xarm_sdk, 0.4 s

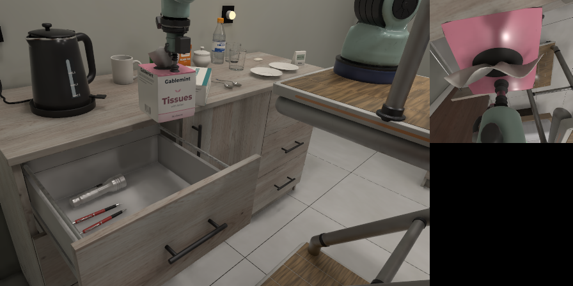R 563 374 389, 0 0 -100, -2 -100 0, 0. Camera -45 849 602, 61 -64 -47, -70 -71 7
arm.set_servo_cartesian([562.8, 373.5, 389.3, -179.9, 0.0, -0.9])
arm.set_gripper_position(0)

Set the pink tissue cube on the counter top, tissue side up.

arm.set_servo_cartesian([647.1, 379.9, 389.4, -180.2, -0.2, -9.9])
